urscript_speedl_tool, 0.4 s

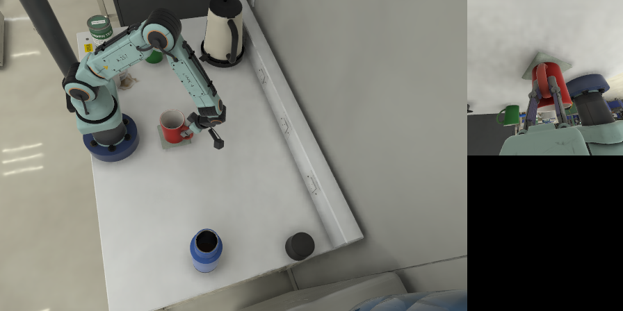R -77 836 520, -46 85 24, -46 -1 -89, 12. Camera 907, 8 88 46, 100 -9 0

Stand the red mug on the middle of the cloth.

speedl(in_tool([0.002, 0.000, 0.002, 0.00, 0.00, 0.00]), a=5)
rq_move(147)
